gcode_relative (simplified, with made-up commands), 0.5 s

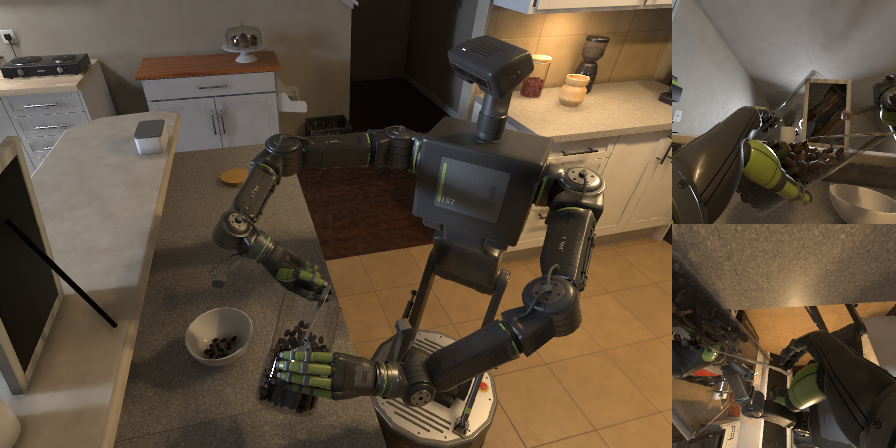R 515 -168 1124, -10 100 1, -34 -2 -94, 32, tips 15 24 124, 23 71 125, 6 71 125, -10 41 66, -22 39 59. L 652 -131 1079, 23 -95 -21, -61 3 -79, 96, tips 18 14 122, 19 -111 120, 3 -109 124, -13 -109 119, -28 -103 103. Camera 1005 161 1727, -69 -42 -60, -52 85 0

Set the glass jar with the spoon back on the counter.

T1 G91 G1 X8.6 Y-66.3 Z9.4 A-0.2 B-1.3 C-3.6 S50.1
T1 M100 (thumb) 0.0 -1.0 0.0
T1 M100 (index) 0.0 2.0 0.0
T1 M100 (middle) 0.0 1.2 0.0
T2 G91 G1 X-21.9 Y-4.5 Z-1.9 A-0.3 B4.6 C-2.0 S93.5
